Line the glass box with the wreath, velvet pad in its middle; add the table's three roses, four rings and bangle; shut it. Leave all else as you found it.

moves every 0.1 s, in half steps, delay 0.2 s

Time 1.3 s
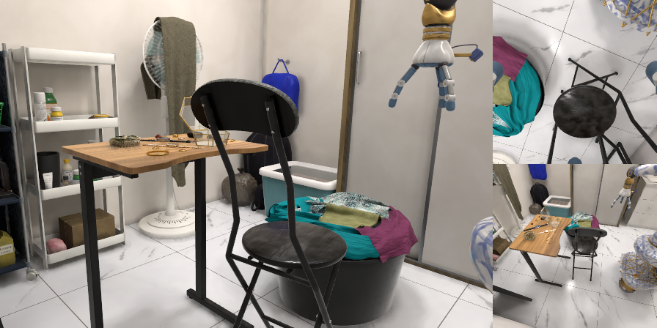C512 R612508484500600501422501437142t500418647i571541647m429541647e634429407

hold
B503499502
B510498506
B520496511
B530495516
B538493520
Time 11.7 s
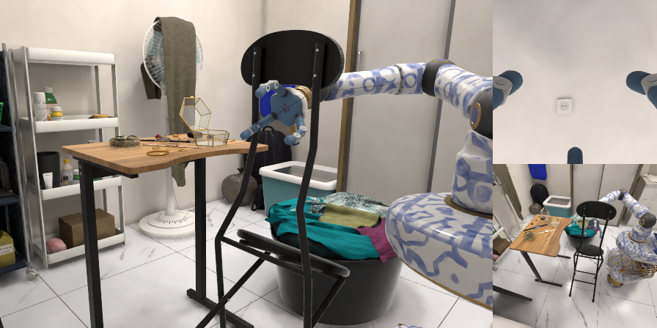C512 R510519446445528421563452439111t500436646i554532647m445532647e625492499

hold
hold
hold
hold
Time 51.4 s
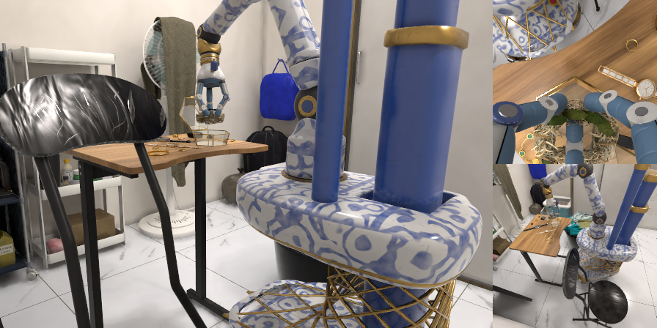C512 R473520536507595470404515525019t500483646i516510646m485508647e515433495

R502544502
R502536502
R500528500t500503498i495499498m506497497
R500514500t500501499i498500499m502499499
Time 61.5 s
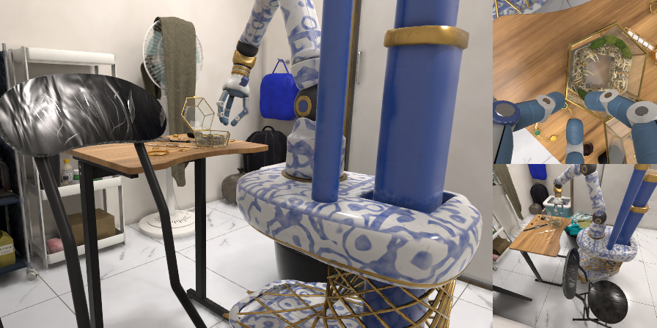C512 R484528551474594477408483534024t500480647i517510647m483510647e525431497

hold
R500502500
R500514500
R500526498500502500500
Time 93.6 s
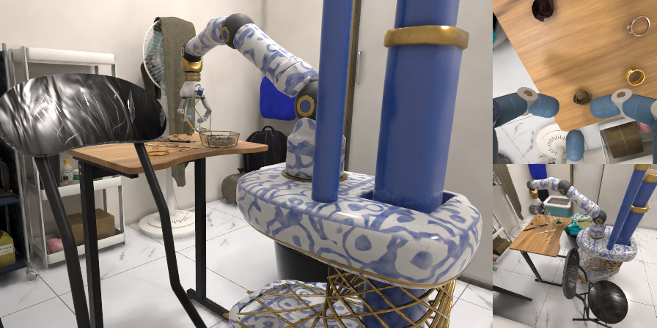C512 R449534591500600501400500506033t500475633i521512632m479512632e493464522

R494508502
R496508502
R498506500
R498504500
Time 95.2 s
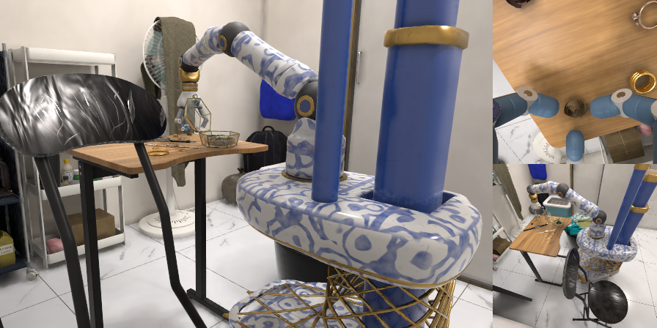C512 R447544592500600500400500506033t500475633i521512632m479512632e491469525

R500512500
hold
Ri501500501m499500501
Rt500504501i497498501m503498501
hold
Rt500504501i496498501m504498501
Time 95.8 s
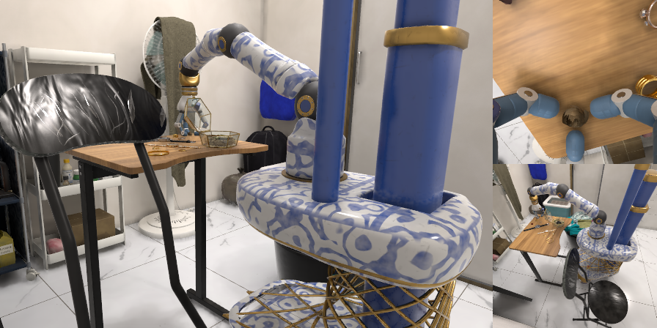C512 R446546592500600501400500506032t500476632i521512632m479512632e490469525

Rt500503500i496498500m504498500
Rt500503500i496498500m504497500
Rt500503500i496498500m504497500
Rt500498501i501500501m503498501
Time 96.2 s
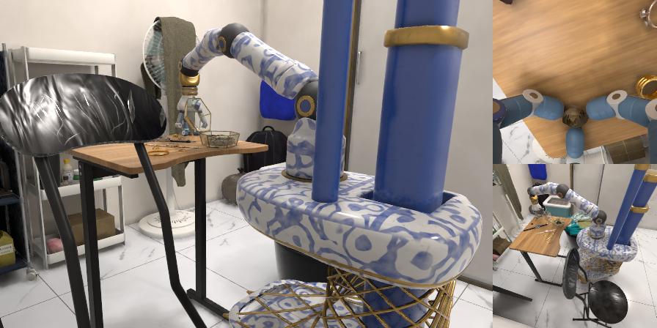C512 R446546592500600501400500506022t500481632i516510632m484510632e490469525

Rt500499500i499499499m501499499
Rt500502499i496498498m503498498
Ri496498498
hold
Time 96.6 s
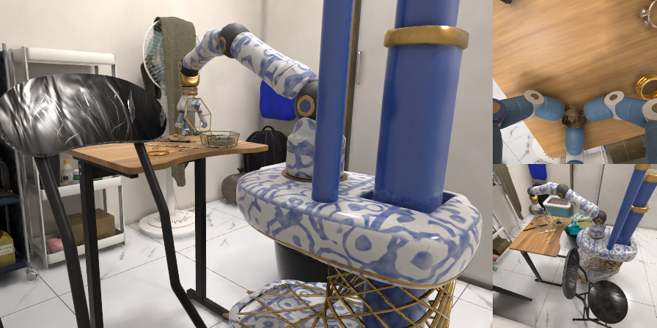C512 R446546592499600501400499506020t500481632i516509632m486508632e490469525

hold
R504488500
R510468500498500498500
R528452501498496496500m503498498
R548448503498492496500
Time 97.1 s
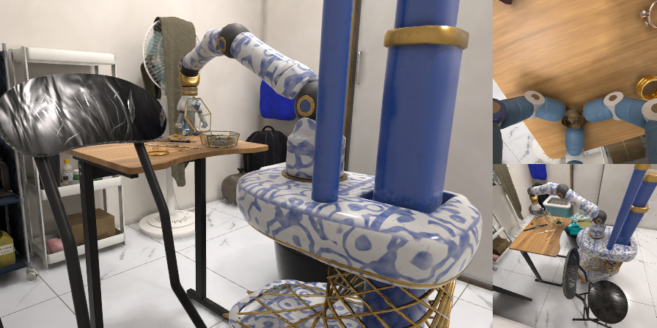C512 R447545592500600500400500506019t500481632i515509632m486508632e491468524

R574460494496488494500
R592474482494486492500i497498498e531446475
R597486464492482490500e531440465
R593492446492480488500e531438457
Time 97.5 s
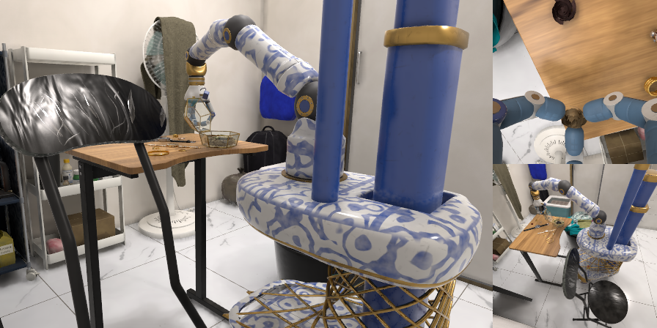C512 R459536591503600498400503500019t500481632i515509632m486508632e497459522

R587496434492478488500e533440453
R580498428490478488500
R576498422488478488500
R568498417488478486500
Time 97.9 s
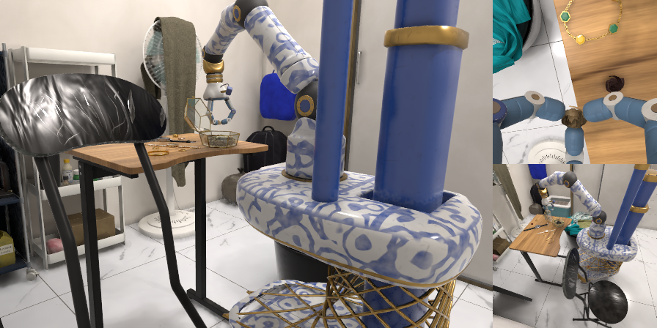C512 R478535580511599494402510485019t500481632i515509632m486508632e504446512

R544496407488478488500
R518492400488478488500
R496488400488480490500
R480488406490484492500
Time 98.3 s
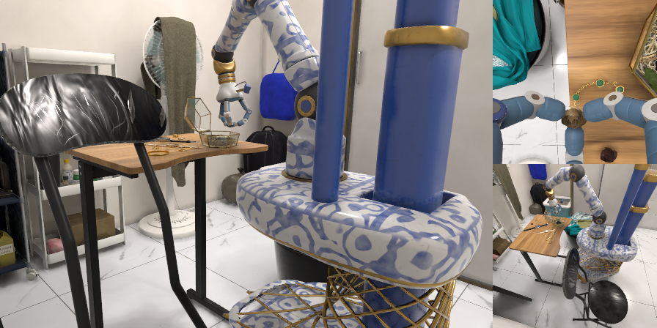C512 R490534562519597489406515469019t500481632i515509632m486508632e511437502

R474490417492488492500
R476492426492490494500
R481492436492492496500
R485492450
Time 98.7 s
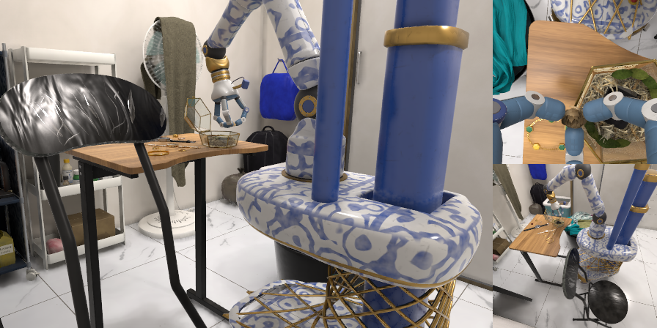C512 R487532544526595486411518458019t500481632i515509632m486508632e513434494

R489496470498498498500
Rt500503498i497497499m503499499
hold
R500500500498500500500
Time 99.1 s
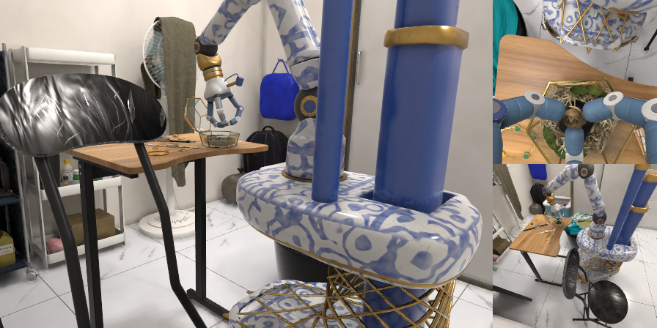C512 R484531535528595484413519454019t500481632i515509632m486508632e514433491

hold
R500502500
R504516496
R506532494
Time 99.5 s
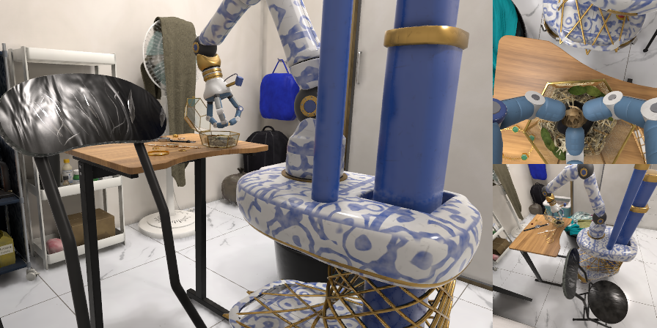C512 R484531535528594484413518454018t500482632i515508632m486508632e514433491

R504536494
R502530498t500502499i497498498m502499499
R502518498t500501500i499499500m501500500
Rt500499500i501500500m499500500
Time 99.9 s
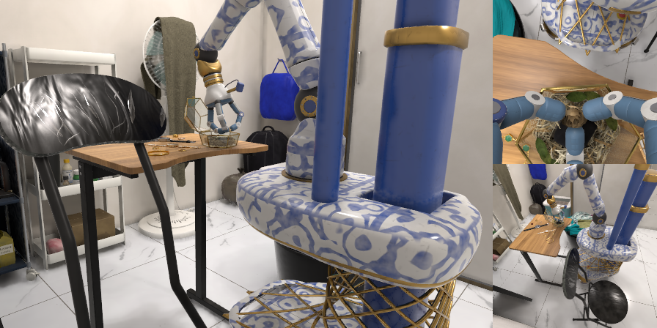C512 R485537534528594484413518454018t500482632i515508632m486508632e512434493

Rt500499500i501501500m499501500
Rt500498500i502501500m498501500
Rt500497500i502501500m498501500
Ri503501500m497502500
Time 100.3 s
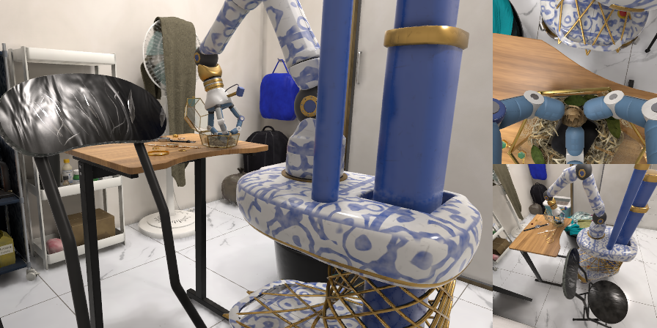C512 R485538534528594484413518454021t500480632i516509633m485509632e512434493

hold
Rm498501500
hold
hold
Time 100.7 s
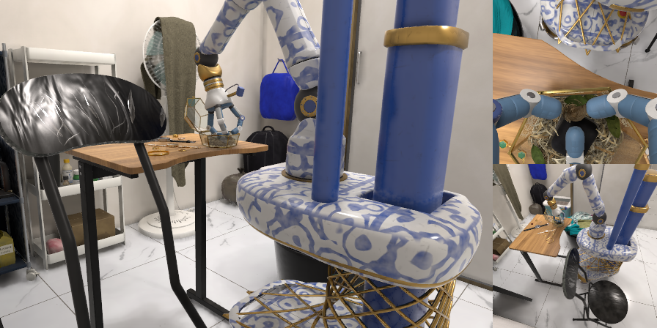C512 R485538534528594484413518454027t500478632i519510633m482510632e512434493

Rm499501500
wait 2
R500476502t500498500i502502500m496502500
R500450502502502500500
R500426510504506502500
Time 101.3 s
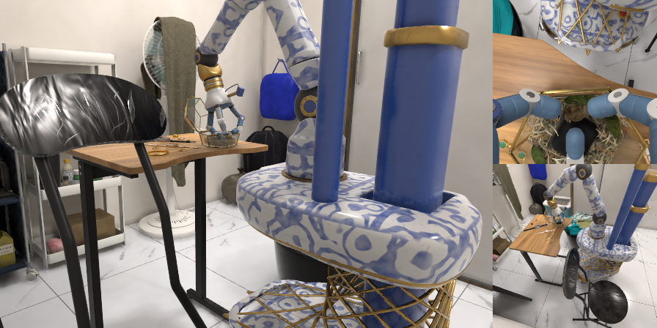C512 R485538534528594484413518454028t500477632i520510633m481511632e513434492

R501418526504508502500m500500501
R503436560506512504500
R504466592506514504500
R506494610508516504500
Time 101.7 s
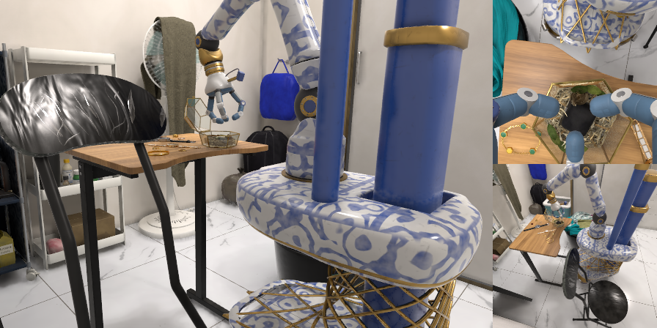C512 R485523537526595485411518459033t500475632i521512633m478513632e518432491

R506510614510518504500e461532553
R506516616510520506500
R500518614510520508500
R478518600510520508500
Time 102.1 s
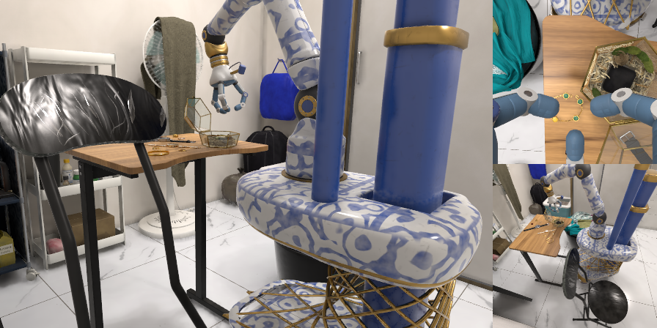C512 R486521560521597487406517471033t500475632i521512633m479512633e510438502

R450520581512520508500
R417520544512522508500
R398516508510522508500
R386512486510522508500
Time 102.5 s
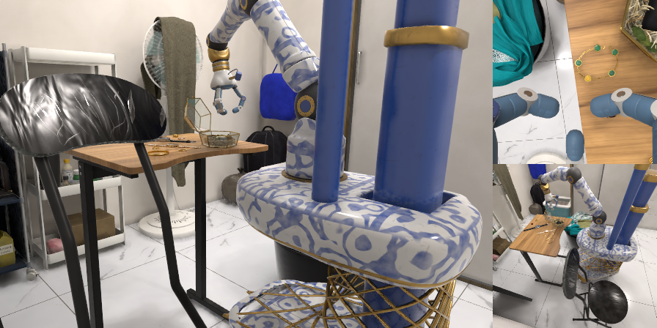C512 R479525579515598491402514486033t500475632i521512633m479512633e503447513

R388512480510522510500
R388514478508520510500
R388512478506518510500
R392512480504516508500
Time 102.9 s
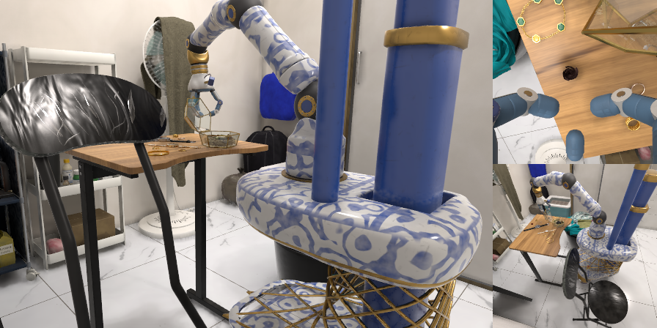C512 R456528576508600496400508503033t500475632i521512633m479512633e494453512

R400512482504516508500
R410518484504512506500
R424522486504510506500
R446532491
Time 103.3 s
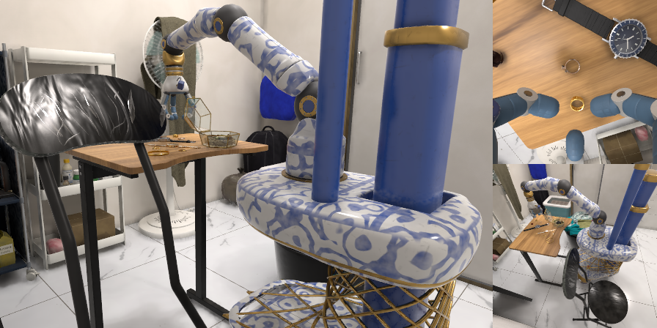C512 R434531572503600498401503515033t500475632i521512633m479512633e485463513

R468538495502506504500
R484526498
hold
R500500500
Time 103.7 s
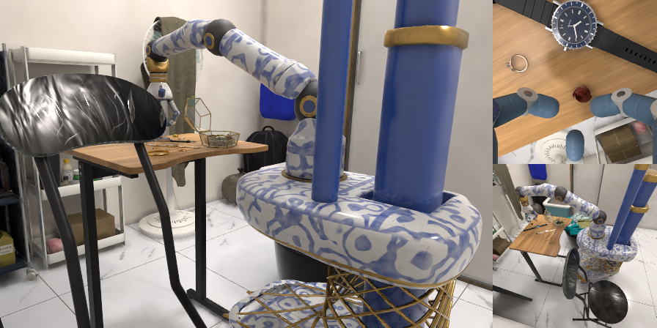C512 R423537570501600500402501520033t500475632i521512633m479512633e481469513

hold
R500502500
R498514498
R498528496
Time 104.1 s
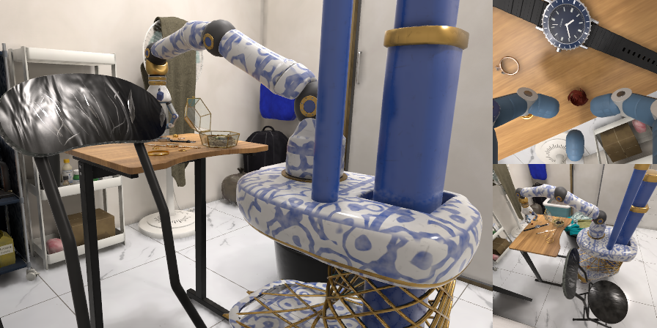C512 R423538570500600500402500520033t500475632i521512633m479512633e481469513

R498534496
R498532498e490508494
R498526500
R500520500
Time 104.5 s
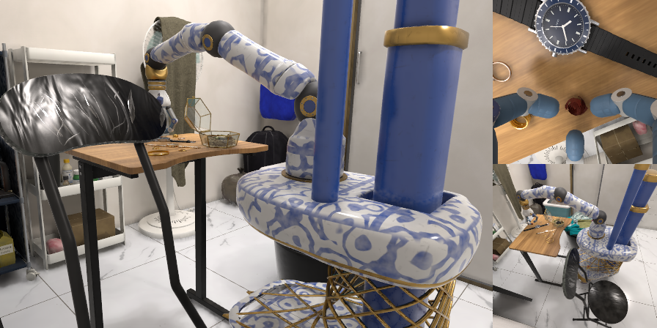C512 R423543569500600500402500520033t500475632i521512633m479512633e480470513

R502510500
hold
hold
Rt500503500i498499500m502499500
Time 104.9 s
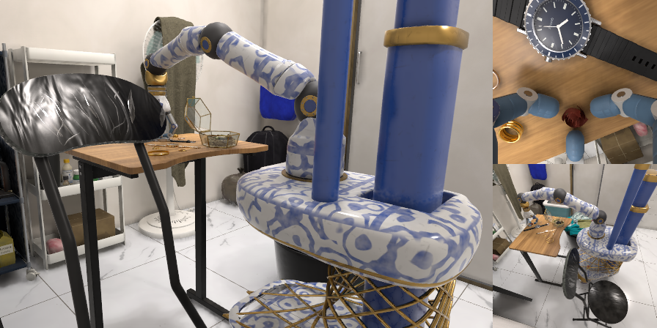C512 R422546569500600500402500520033t500475632i521512632m479512632e479470512

Rt500505500i496498500m504497500
hold
R500504500t500503501i496498501m503498501
Rt500503501i497498501m503498501
Ri496498501m504498501
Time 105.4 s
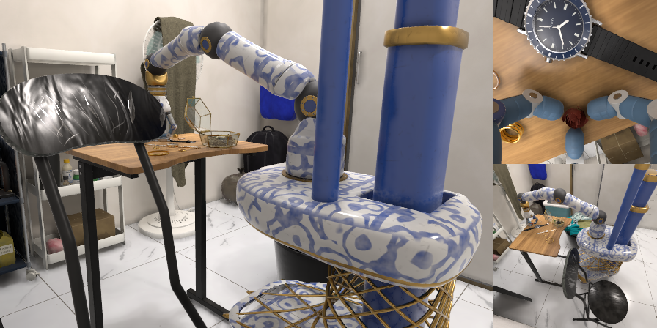C512 R423546569500600500402500520024t500480632i517510632m483510632e479471512

Rt500503500i496497500
Rt500499500i500499500
Rt500501499i498499498m502499498
Rt500502498i496498497m504498497
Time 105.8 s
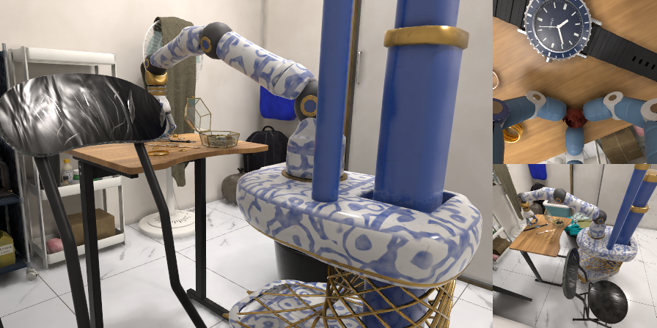C512 R422546569500600500402500520018t500482633i515509633m485508633e479471512

hold
Rt500503499
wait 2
R502484498
R502464496
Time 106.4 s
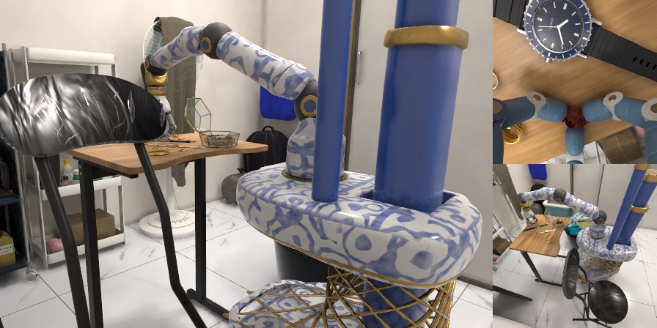C512 R423546569500600500402500520017t500483631i515509631m486508631e479471512

R506444484498502500500
R511436466496504500500
R521444438494506500500
R530458415492508500500
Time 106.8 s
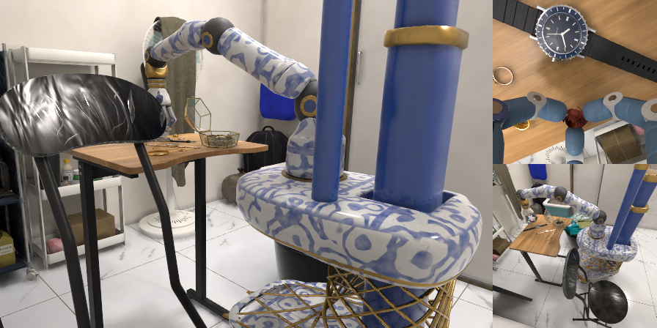C512 R424537566500600499402500521017t500483632i515509632m486508631e482465510

R534474401490510498500
R536482399490512498500
R536486395490512496500
R538486397488512496500
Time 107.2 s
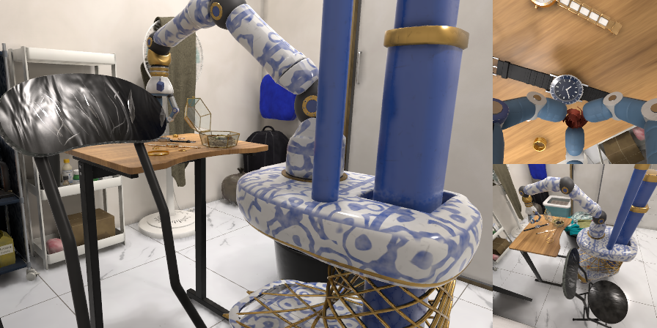C512 R430530547499600493404501528017t500483632i515509632m486508631e489449497

R538488397488512496500
R538486397486514498500e545460451
R544484401486514496500
R554482413486514496500
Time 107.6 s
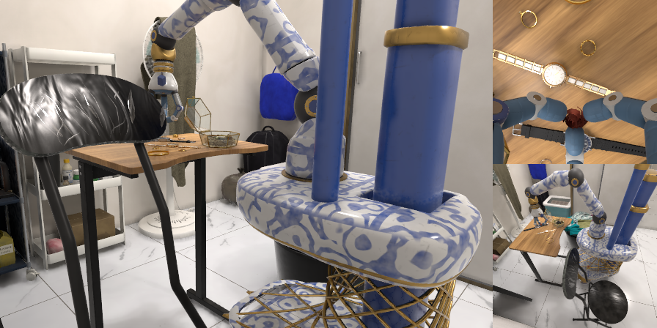C512 R438528525499599486407505536017t500483632i515509632m486508631e499439487

R575480454488512496500
R592478498488512496500
R597478532488512496500
R597480548488512494500
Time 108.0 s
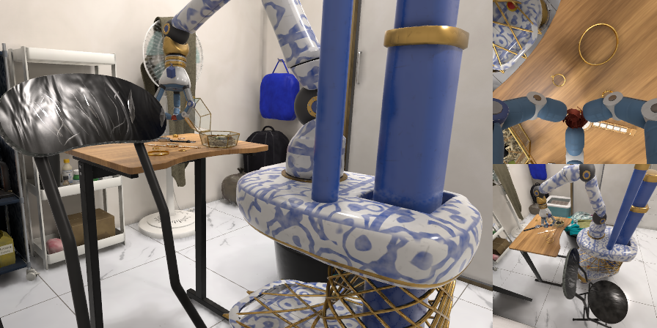C512 R453524515499597478411510544017t500483632i515509632m486508631e513432482

R591484554490510494500
R583492552492508496500
R569514543494508496500
R553536531494506496500
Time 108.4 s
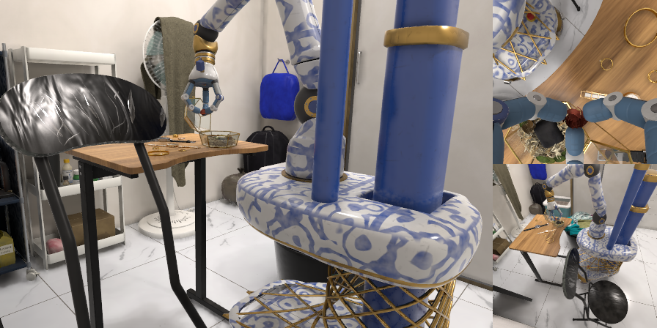C512 R472520525499596471415515550017t500483632i515509632m486508631e520430485

R530548519496504496500
R516546510498504498500
R506530504
R502510500
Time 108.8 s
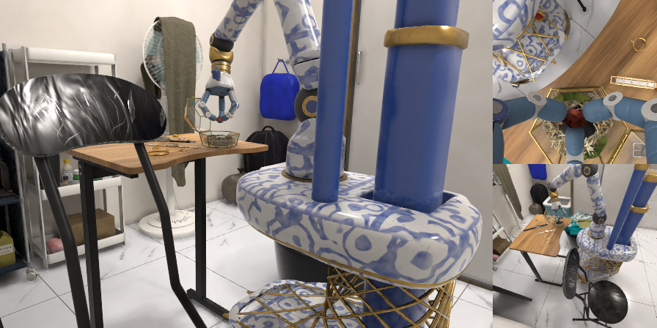C512 R479529529500594467417518552017t500483632i515509632m486508631e517431489

hold
hold
R500516500
R500534502
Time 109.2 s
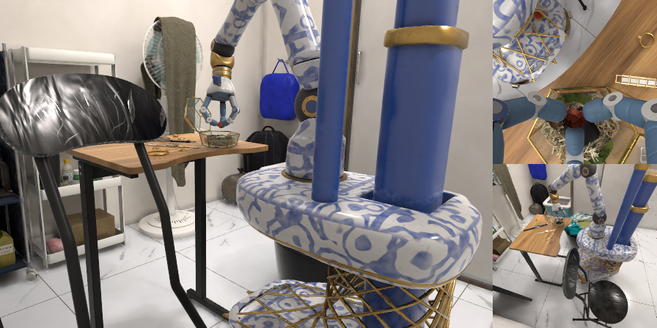C512 R480530529500595467417518553017t500483632i515509632m486508631e517431489

R500538502
R500530500t500502499i497498499m502498499
R500516500t500501500i499499500m501499500
Rt500499500i501500500m499500500
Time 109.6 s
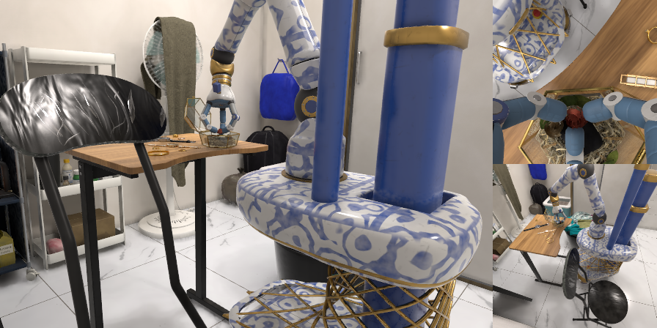C512 R480537529500595467417518553017t500483632i515509632m486508632e514433491

Rt500498500i501501500m499501500
Ri502501499m498501499
Rt500497500i502501500m498502500
Rt500497500i502501500m497502500
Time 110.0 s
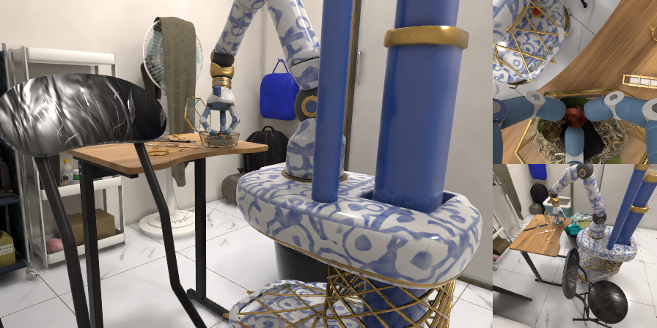C512 R480538529500595467417518553021t500481632i516509632m484509632e513433491

Ri502501500
hold
Ri502501501m499501501
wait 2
R506478508500494502500t500497500i502501500m497501500
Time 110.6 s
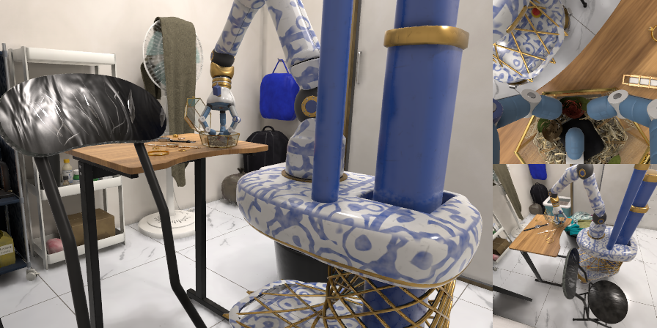C512 R480538529500595468417518553028t500478632i519511633m481511632e514433491

R514460518502486504500
R529464539506466512500m498501500
R541482559510444518500
R544498571512430520500
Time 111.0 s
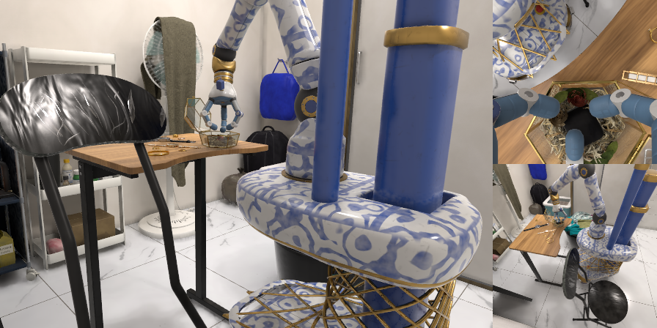C512 R483532533500595469411514543032t500475632i521512633m479512633e517432491

R533508569514424520500
R511514570516422518500
R491514566516422516500e481514524
R473512561516420514500e476516523
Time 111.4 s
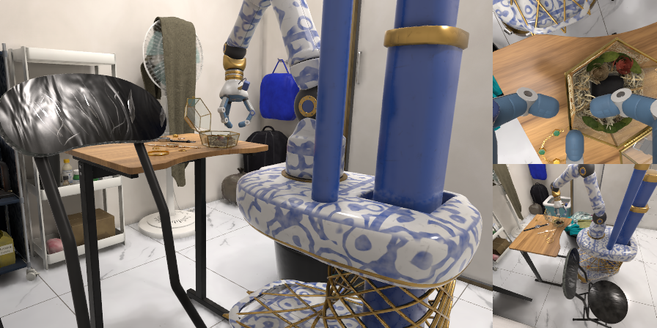C512 R489533548500598479400498492033t500475632i521512633m479512633e517433496

R459510553516420514500e478516522
R449508549516420512500
R445508549516422510500
R443510553514424506500
